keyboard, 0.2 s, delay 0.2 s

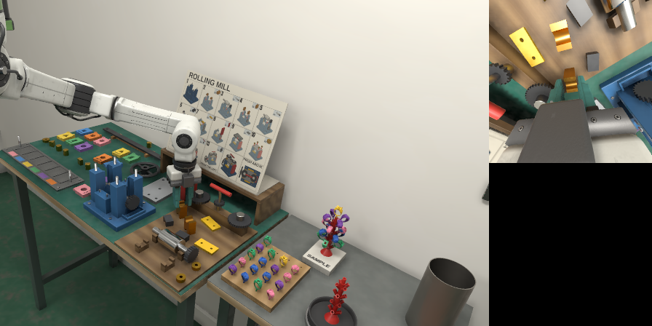R -113 677 1009, 0 100 0, -90 0 -44, 29. Base. Camera 741, 6 46 89, 99 -12 0

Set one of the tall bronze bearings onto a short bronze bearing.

> a1 f1 x29
